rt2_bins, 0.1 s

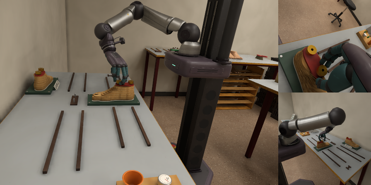R 428 99 104, 0 0 -100, -55 83 0, 32, tips 14 23 125, 24 70 126, 7 70 125, -10 40 66, -21 39 60. Base. Camera 561 948 378, -25 -90 -35, -97 23 10

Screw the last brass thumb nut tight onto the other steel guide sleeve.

0 128 128 128 128 128 167 171 128 128 128 128 128 128 128 128 128 128 128 128 128 128 128 128 128 128
